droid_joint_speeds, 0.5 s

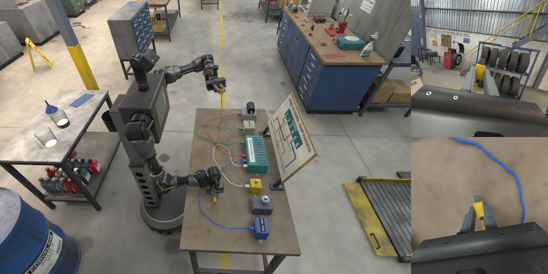R joints 9 11 -5 97 -12 -104 97, 472 -339 902, 4 -25 -97, -99 -15 -1, 19. L joints 91 39 -78 127 -2 -17 92, 489 -22 1514, 32 -93 16, -94 -34 -6, 19. Torso joints 930. Base. Camera 481 -1025 2163, -6 70 -71, 100 6 -2

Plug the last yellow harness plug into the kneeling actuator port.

[0.11, -0.09, 0.25, 0.00, -0.30, 0.06, -0.65, 1.00, -0.44, -0.11, -0.16, 0.10, 0.21, -0.70, -0.52, 1.00, -0.001, 0.000, 0.000, 0.000]
